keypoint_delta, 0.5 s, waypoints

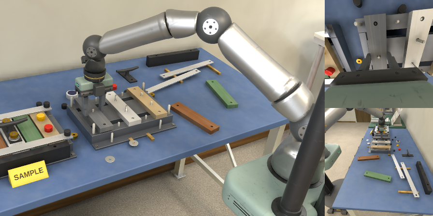R -144 749 1171, 0 100 0, 84 0 55, 46. Base. Camera 1592, 6 52 85, 99 -11 0

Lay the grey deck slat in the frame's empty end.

R500504500487500492513500508
